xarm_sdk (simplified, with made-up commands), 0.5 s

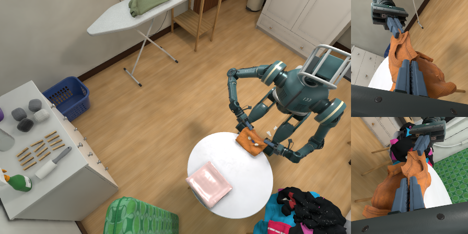R 353 -73 776, 11 95 -31, 37 25 89, 4. L 354 66 772, 8 -95 -30, -37 25 -89, 3. Base. Camera 1215 -14 2134, -34 -33 -88, -73 68 2
right.set_servo_cartesian([352.9, -73.3, 775.9, 108.9, -19.0, 166.8])
right.set_gripper_position(30)
left.set_servo_cartesian([354.5, 66.4, 772.5, -108.6, -19.3, -169.0])
left.set_gripper_position(22)
base.move(0.0, 0.0, 0.0)

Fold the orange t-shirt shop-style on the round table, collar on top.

right.set_servo_cartesian([372.6, -74.8, 811.6, 113.0, -37.4, 158.3])
right.set_gripper_position(41)
left.set_servo_cartesian([374.6, 68.9, 809.3, -112.8, -38.5, -161.1])
left.set_gripper_position(0)
base.move(-0.2, 0.0, 0.0)
